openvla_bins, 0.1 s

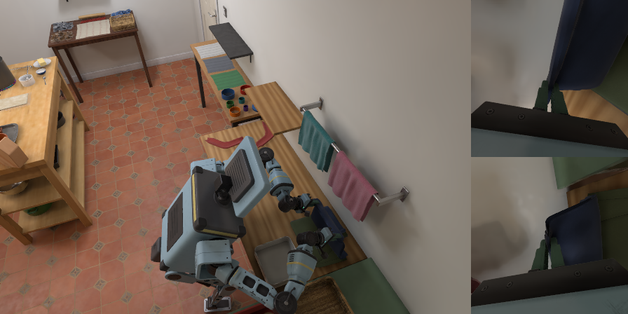R 512 401 1518, 87 7 49, -38 73 57, 7. L 443 254 1665, 86 6 51, -38 73 56, 8. Base. Camera 2349, -4 -68 -73

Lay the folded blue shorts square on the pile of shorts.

125 130 130 127 127 129 0 125 131 130 128 128 128 11 128 128 128
